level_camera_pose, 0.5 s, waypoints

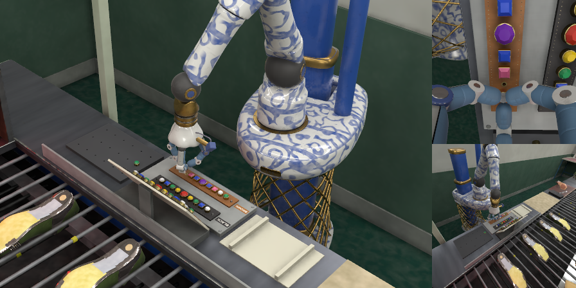R -62 1038 1371, -1 100 3, -96 -1 -30, 8, tips 0 -12 133, 9 5 133, -11 6 132. Base. Camera 1068, 1 57 82, 100 -2 0
R484759593499600503404499470008t500500500i500500500m500500500 B500500500

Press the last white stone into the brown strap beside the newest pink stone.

R485763592501600500404501470000t500509494i491494493m509494493
